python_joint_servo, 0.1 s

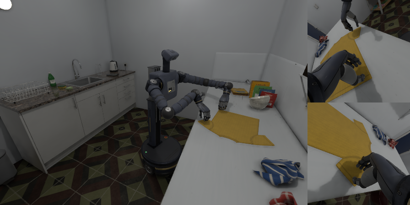R joints 66 25 -70 115 35 -104 80, 510 -56 922, 0 0 -100, 99 -14 0, 34, tips 15 22 124, 21 71 125, 4 71 125, -12 72 122, -27 74 109. L joints 65 52 -59 87 104 -78 -55, 544 236 922, 0 0 -100, -11 99 0, 33, tips 15 -23 124, 21 -71 126, 4 -71 126, -12 -72 122, -28 -74 109. Torso joints 652. Base. Camera 901 -1080 1525, -63 66 -41, 73 68 -1
right.servo_j([1.144, 0.444, -1.217, 2.013, 0.611, -1.823, 1.403])
right.gripper.move(0.034)
right.move_thumb(0.015, 0.022, 0.124)
right.move_index(0.021, 0.071, 0.125)
right.move_middle(0.004, 0.071, 0.125)
right.move_ring(-0.012, 0.072, 0.122)
right.move_little(-0.027, 0.074, 0.109)
left.servo_j([1.139, 0.909, -1.034, 1.515, 1.824, -1.357, -0.965])
left.gripper.move(0.033)
left.move_thumb(0.015, -0.023, 0.124)
left.move_index(0.021, -0.071, 0.126)
left.move_middle(0.004, -0.071, 0.126)
left.move_ring(-0.012, -0.072, 0.122)
left.move_little(-0.028, -0.074, 0.109)
torso.move(0.652)
base.move(0.000, 0.000, 0.000)

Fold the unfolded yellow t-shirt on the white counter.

right.servo_j([1.139, 0.446, -1.220, 2.013, 0.606, -1.819, 1.404])
right.move_thumb(0.015, 0.023, 0.125)
left.servo_j([1.133, 0.910, -1.034, 1.518, 1.822, -1.352, -0.967])
left.gripper.move(0.034)
left.move_index(0.021, -0.071, 0.125)
left.move_middle(0.004, -0.072, 0.125)
